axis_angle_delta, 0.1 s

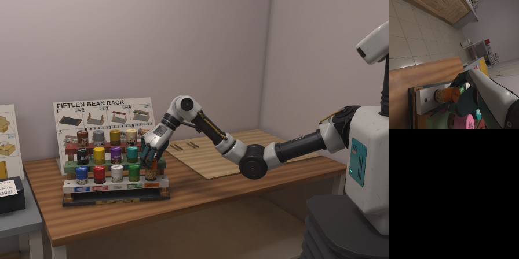R 651 -321 130, 27 -19 -94, 54 84 -1, 31, tips 15 23 124, 24 69 125, 5 69 125, -10 43 56, -22 42 51. Base. Camera 542 892 612, -3 -96 -28, -100 2 4

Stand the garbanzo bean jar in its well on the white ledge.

position: 0.0 0.0 -0.4; rotation: 0.71 0.71 0.00 0.6; gripper: 1.6; thumb: 0.1 1.7 -0.4; index: -0.1 -0.8 -0.2; middle: 0.0 -0.8 -0.3; ring: 0.0 0.0 0.0; little: 0.0 0.0 0.0
